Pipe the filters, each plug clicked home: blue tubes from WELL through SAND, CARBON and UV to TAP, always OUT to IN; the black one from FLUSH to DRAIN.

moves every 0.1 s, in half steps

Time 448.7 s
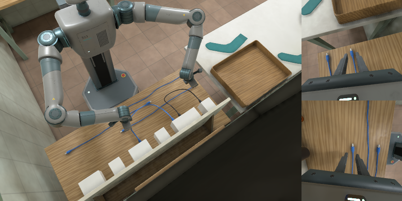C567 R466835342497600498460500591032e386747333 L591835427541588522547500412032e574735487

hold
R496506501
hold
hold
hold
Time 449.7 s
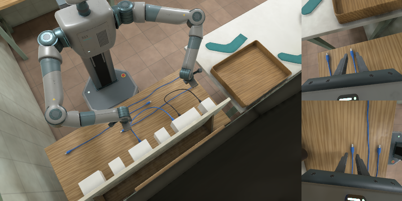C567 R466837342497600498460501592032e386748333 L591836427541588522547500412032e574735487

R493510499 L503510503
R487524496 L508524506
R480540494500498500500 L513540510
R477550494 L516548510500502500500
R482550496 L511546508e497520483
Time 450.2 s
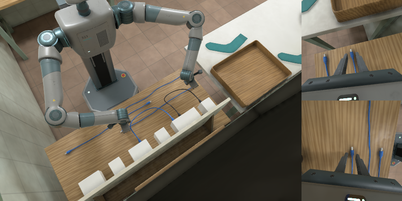C567 R463844341497600498459500591032e384751333 L593842428541588522547500412032e574738486

R489542497 L506540506
R493530499 L501530504
R496522501 L497522503
L499510501
hold
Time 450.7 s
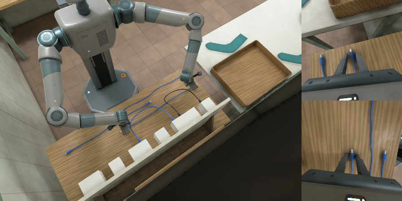C567 R462849341497600498459500591032e384755333 L594848429541588522546500411032e574740485

hold
R499500501501500499468 L497498500500500500468
hold
hold
hold
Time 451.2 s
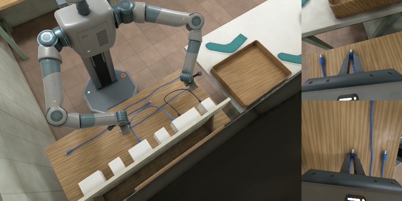C567 R462849341497600499459500591014e383755333 L594848429541588522546500411014e574740484

hold
hold
R497496500 L499496501
R497482500 L497482500
R499464501 L497466500
R500438503 L496442499
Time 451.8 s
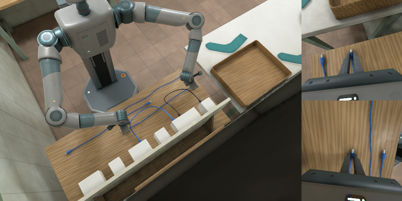C567 R463846341497600499459500591014e383754333 L594845429541588522546500411014e574739485

R500422503 L494426500
R500422503 L494426500
R500434503 L496438501
R499458501 L497460500
R499478501 L497478500
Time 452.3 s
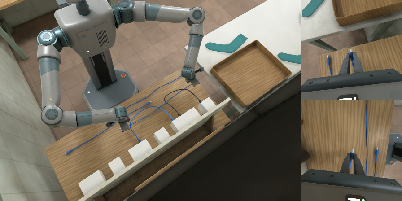C567 R463834341497600499459500591014e382747332 L593833428541588522546500411014e574734489

hold
hold
hold
R492496511 L492494511
R482494524 L482492524
R467488547 L466486545
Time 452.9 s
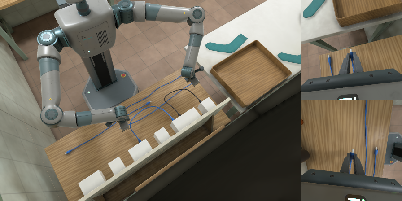C567 R462833342497600499459500591014e381746332 L592833430541588522546500411014e574734490

R456480566500498500500 L450480564e501492549
R452464579500494500500 L442464572500504500500e500486562
R453446581500490500500e480466494 L436446569500508500500e500480568
R466422571500484500500 L439422552500514500500
R480400557500478500500 L445400532500518500500
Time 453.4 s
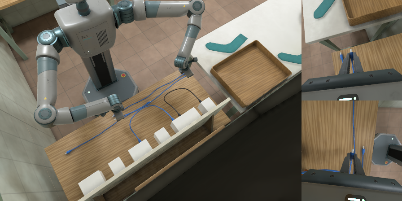C567 R454825357498600498455501589014e376741331 L582825442543588519542499409014e574731504

R496388541500472500500 L452388511501522499500
R504386530501468499500 L456384496503526500500
R514394520500464497500 L459394482501530499500
R521406510500460497500 L463406472500534500500e496462501
R530422504499456496500 L465422462500536500500
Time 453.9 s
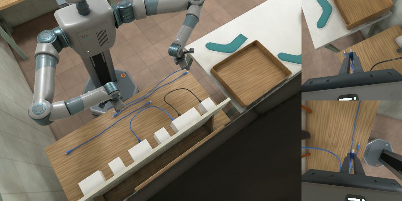C567 R455803363500600497436502576014e378728331 L573803441546588511524499403014e573724510

R535434499499452496500 L466432452500538500500
R541440496499452496500 L468440448500540500500
R542446494499450496500 L468444445500540500500
R544448490497452494500e528472509 L469448441499540501500
R547454487497450494500 L472452438499540501500
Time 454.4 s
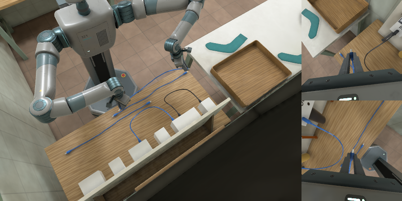C567 R464791362504600497414505550014e382722332 L567791430547588498497499400014e573718507

R551466480497452494500 L475464429497542500500
R557478472497452494500 L480476421499542499500
R565490463497452494500 L485490411499542499500
R568500458497450494500 L489498404500542500500e500490449
R571506455497450494500 L489504401497542500500e497490446
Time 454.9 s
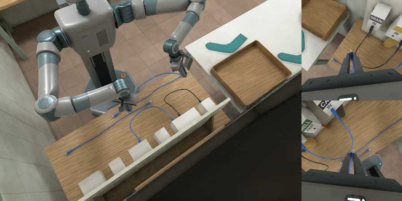C567 R476787356508600497402508518014e389721334 L564787414544588484468499405014e573715499

R572508453497450494500 L490506400497542500500
R571508452497450494500 L490508400497540500500
R571508452497450494500 L490508400497540500500
R571514455497452494500 L490512400497540500500
R571522455497452494500 L487518400497542500500
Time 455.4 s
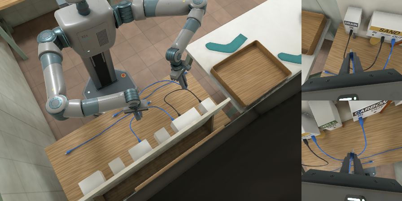C567 R492789346512599500402511483014e399725336 L562789393537588472442498418014e572714488

R571532458494452494500 L487528400497540500500
R569542459494452494500 L487536400497540500500e492514435
R565548463496456496500 L487540405497536500500
R558548468497462494500 L486540415499532499500
R544538476499470496500 L489532435499524499500
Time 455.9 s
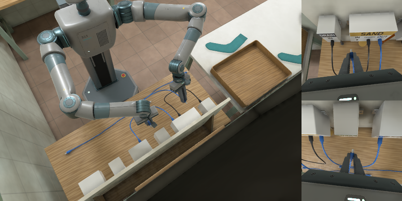C567 R506798338514599503413514452014e411732341 L560797373528588462423497437014e571717476

R530526484499480496500 L490522456499518499500
R514512492499488499500 L493510476
hold
hold
hold
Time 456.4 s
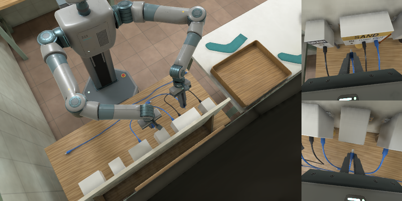C567 R510801336515599503418514444014e415734343 L560800367525588460418498443014e570719472

hold
hold
R507500493 L500498489500502500500
R517502486 L503500477
R520502480 L506500472
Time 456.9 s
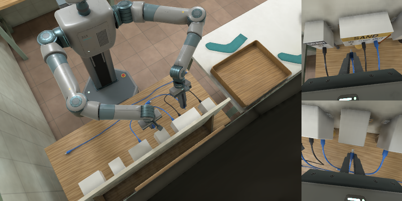C567 R512802335515599504418514444014e417735344 L560800366525588459417497444014e570719471

R517500480 L510498473
R513498479 L511496477
R511496480 L510496479
R511496480 L510496479
R510498482 L510496479
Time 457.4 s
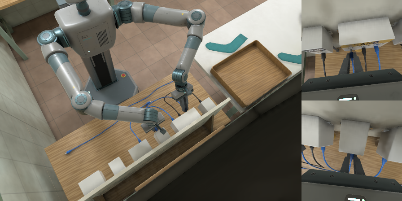C567 R515802331514599504418514444014e422735347 L562800360525588459417497444014e569719467

R507498482 L511498480
R506500486 L511498480
L507498487
L503498494497500500510
L501500496497500500508
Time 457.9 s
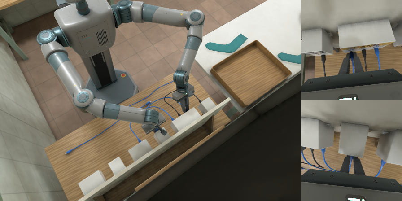C567 R516802329514599504418514444014e424735348 L564800359524588460417497444024e568720465

hold
L497500503499500499500
L496498504
L490500513
L482502524
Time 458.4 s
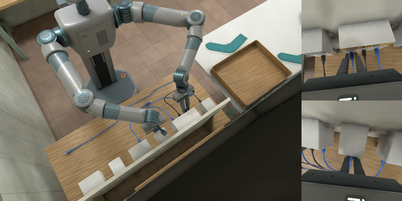C567 R516802329514599505418514444014e424735348 L563800359525588459417497444022e569720466

L476504533e504496516
L476504535
L482502527
L489502514
hold
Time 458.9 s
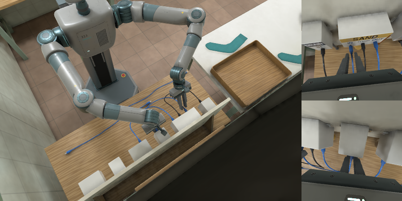C567 R516802329514599505418514444014e424735348 L560801365525588459417497444022e570719470

hold
L497500500500500500478
hold
hold
hold
L499498499
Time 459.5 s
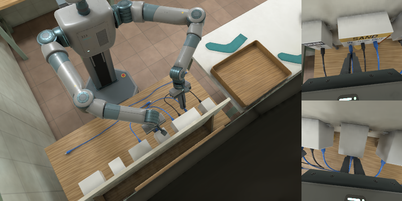C567 R516802329514599505418514444014e424735348 L559801365525588459417497444008e570719470

R507500484 L504498493
R514500477 L508498486
R517500472 L514498477
R520502466 L520498469
R524502462 L525500460
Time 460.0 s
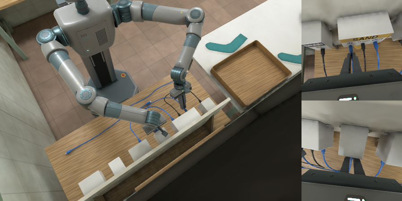C567 R516801329512599506418514444014e428735351 L560801364523589461417497444008e569720468

R527502459 L528500455497500497500
R525502460 L525500460
hold
hold
L525500460
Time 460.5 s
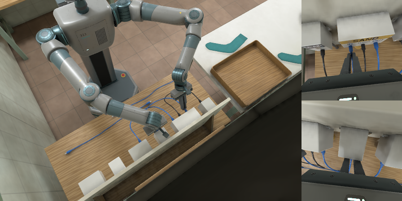C567 R517801328511599507418513444014e432736354 L560801364522590463417498444008e568720466

hold
hold
R521502467 L524500462
R514502477 L517500475
R507502490 L507500487
R501502499 L500500497
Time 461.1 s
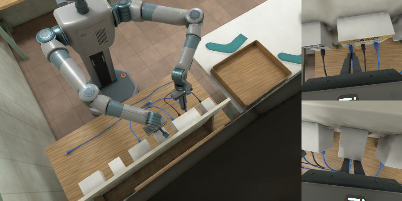C567 R517801328512599507418514444014e430736353 L560801364523590462417498444008e569720466

R494502506 L496500504
R494502506 L494498506
hold
hold
hold
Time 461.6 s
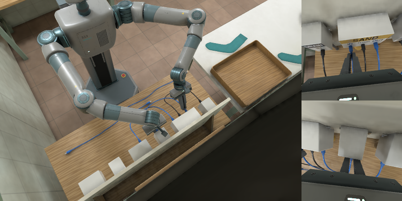C567 R517801328515599504418514444014e424735348 L560801364525588459417497444008e570720469

hold
R496496504 B500500500
L494498506
R496496504500500500500
hold
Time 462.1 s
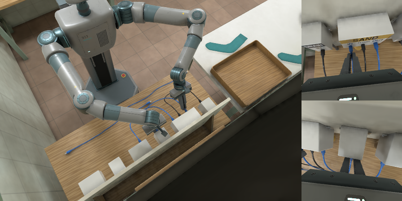C567 R517802328515599504418514445014e424735347 L560801364525588459417497444008e570720470

hold
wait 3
R494496503500500500518 L494498506500500500524
hold
hold
hold
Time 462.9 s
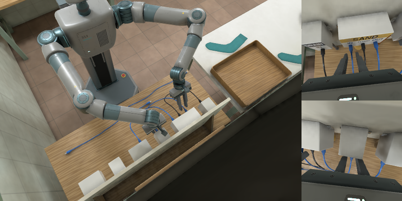C567 R517801328515599504418514444032e424734348 L560801365525588459417497444032e570720470

R497498500 L497496500
R494492503 L494490506
R490480507499500499500 L492478514500498500500
R482464510497504500500 L489464528500494500500
R472454514496510501500 L490456541500490500500
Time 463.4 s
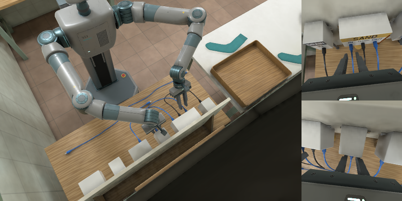C567 R516799329515599503418514445032e422733346 L559799366525588459418497443032e570719472

R460454520494520503500 L494460557501480499500
R450462527490528504500 L501474569501472499500
R442480535489536506500 L507492578501464499500
R435492540487542507500 L511512582501458499500
R432506542487544507500 L514526585501456499500
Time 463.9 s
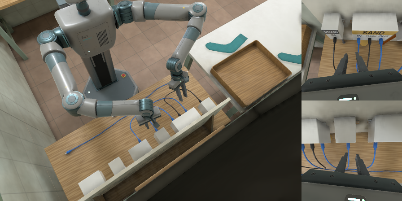C567 R506793334511599494408508462032e413727342 L560795380533588465431498428032e572717479

R432514545487546507500 L515534586500454497500e506514520
R431524544487546507500 L514538588500454497500
R431532544486546508500 L514540588500454497500
R431542544486546508500 L514540588501454499500
R431548544486546508500 L515540586501454499500
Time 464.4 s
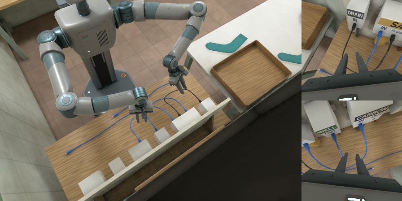C567 R493798343502598481400501492032e408725339 L563803397543587478457498410032e573721484

R432552545486546508500 L515540586503454497500
R431554544486546508500 L514540588503456497500
R432554545486546508500 L514540588501456499500
R432554545487546507500 L514542588500454497500
R432556545486546508500 L515544586500454497500e504524521
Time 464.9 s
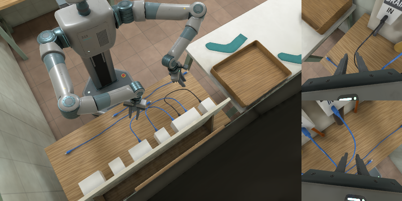C567 R479809351489596472403496525032e408730339 L567811415549587493488499401032e574726489

R431556544484546507500 L514548588503454497500e504522518
R431556544484544507500 L514548588501454499500
R431554544484544507500 L514550588501454499500
R431556544487546507500e523530511 L514550588501454499500
R432554545487546507500e528514514 L514552588503456497500
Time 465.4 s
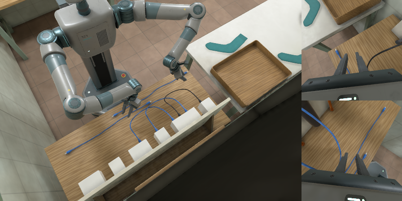C567 R466821360475591468416496555032e412737341 L570822433549586510520500402032e575732495

R431556544486546508500 L515552586500456497500e501526527
R432552542486546508500 L515550586500456497500e499524530
R436550541487542507500 L514544579500458497500
R442546535489538506500 L510540572501462499500
R456534527490528504500e511528508 L507530555501472499500
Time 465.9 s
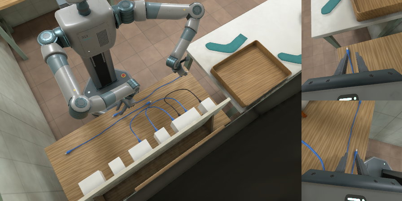C567 R453832369461587470437499578032e415742343 L573832450545585525549500413032e575737502

R470524518494520503500e508512506 L504520538501480499500
R483512511 L503510520
L500504508
hold
hold
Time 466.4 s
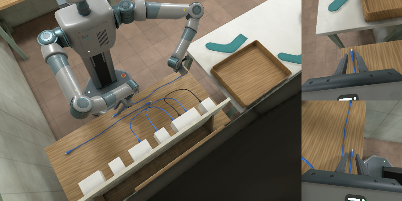C567 R449835371457585471444500583032e416744343 L574835454543585530556500417032e575738504

hold
R493510499 L501510504
R487524496 L507524507
R480540494 L511540511
R477550491 L514548514500502500500
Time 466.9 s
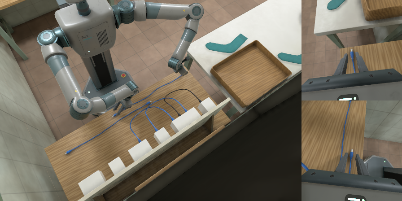C567 R447840370457585471444500583032e415746343 L576840455543585530556500417032e574740504

R482550493 L511548511
R487542496 L506540508
R494530500 L500530503
R497522500 L499520501
L497510500
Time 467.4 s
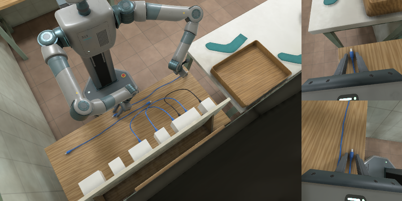C567 R446847369457585471444500583032e414751343 L577847456544585529555500417032e574743503

L499504501
hold
hold
R497498500500500500468 L497498500499500499468
hold
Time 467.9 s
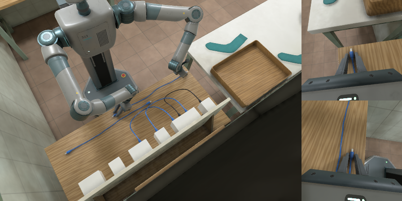C567 R446848369457585471444500583015e414752343 L577848456544585529555500417015e574744503

hold
L499498501500500500500
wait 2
R499496501 L499494501
R499484501 L497482500
R500468503 L494466500
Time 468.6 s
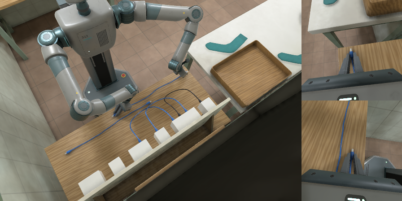C567 R446847369457585471444500583014e414751343 L577847456544585529555500417014e574743503

R500444503 L494442500e501474513
R499428504 L494426500e501466518
R500428503 L494426497
R500440503 L494438500
R499462501 L497460500
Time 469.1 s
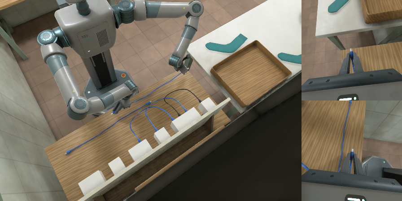C567 R446834370457586471444500583014e413743342 L577834456544585529555500417014e574738507

R499480501
hold
L497496500
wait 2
R497496500 L497496500
R497488497500498500500 L494488494500502500500
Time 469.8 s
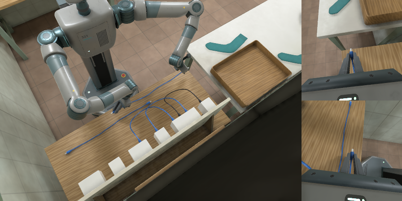C567 R446833370457585471444500583014e413742342 L577833456544585529555500417014e574737507

R494476492500496500500 L487474487500504500500
R493454482500492500500 L477452472497508500500
R490432473500486500500e487426493 L466430458497514500500e501488487
R487410465500482500500e483394494 L456410445497518500500e501466465
R486396460499480501500e475386494 L451396436497520500500e501454453
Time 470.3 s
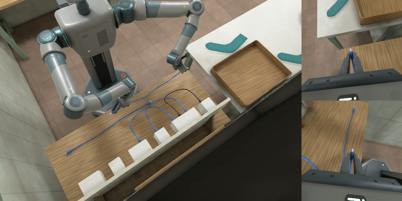C567 R445823366459585468438500579014e411731340 L572823450545586525550499413014e574735505

R484392456499478501500e462400493 L446392429497522500500
R484394453500476500500e452414491 L442394425497524500500
R483406446500474500500e446426491 L438406418497526500500
R482420442500470503500 L432418409497530500500
R482434436500466503500 L425432402496534501500
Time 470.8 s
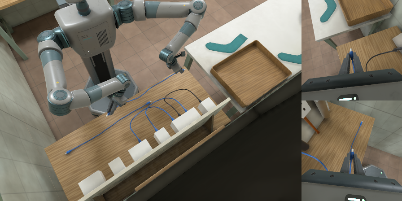C567 R443803356465585461426500567014e401713338 L561803434549586514534497406014e574724492

R480442432499464501500 L421442395496536501500
R479448431499462501500 L418448392496538501500
R477450429499462501500 L417450391493538501500
R477452429499462501500 L415452390493538501500e470462402
R480452429500462500500 L418454390493538501500e466460407
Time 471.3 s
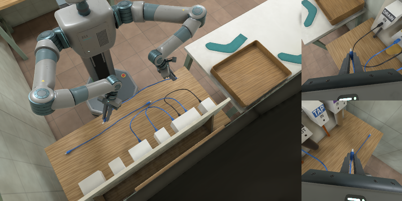C567 R439793341475585453411499545014e385705336 L545793412550587498508494401014e570717471

R477458429500462500500 L417458388493538501500
R479466428500462500500 L414466388493538501500
R476480428499462501500 L412478387493538501500
R477490426499462501500 L414490385494538500500
R477498426499462501500e409524491 L412498384494538500500
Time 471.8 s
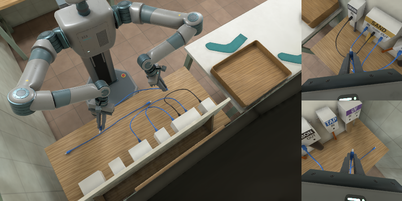C567 R435787326488585448402498519014e367702335 L528787388547587482482490402014e562712452

R477502426500462500500 L411504383493538501500
R477506426500462500500 L411504383493538501500
R477506426499462501500 L411506383493538501500e449508421
R477506426499462501500 L412506384493538501500e448508425
R477504426499464501500 L412506384493538501500
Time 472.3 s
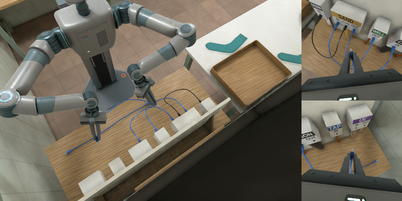C567 R431788310502585447400497492014e349707334 L511788363540586468457486411014e551712434

R479506428500464500500 L414506385493538501500
R479508428500464500500 L415508387493538501500
R479512431499466501500 L419514391493534501500
R482516434497468500500 L424518395494532503500
R484520436497470500500 L428522400494530503500
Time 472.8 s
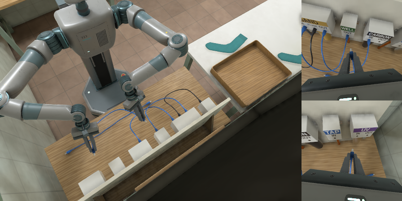C567 R427791295514585449405497468014e335712336 L493791340529585456436483425014e540716420

R486526438499472499500 L432528404494528503500
R486528441500474500500 L435530407493526501500
R486528441499476501500 L438530409493524501500
R486526446499478501500 L441528415494524500500
R489524452499480501500 L448526425496522501500
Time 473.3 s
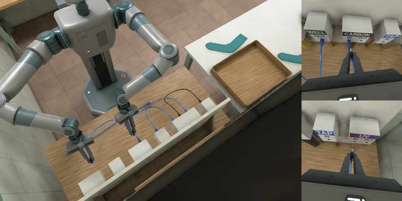C567 R424797282523585452413496451014e329717337 L480797320520584449424481438014e529723410

R492518463500484500500 L459520442496516501500
R494512475500488500500 L473514459496512501500
hold
L496502493
hold
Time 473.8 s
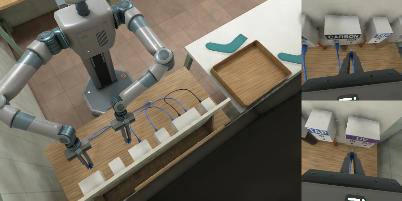C567 R423800277527585454417496444014e328719337 L474800311515583446419479445014e524727406

R500498503
hold
hold
hold
hold
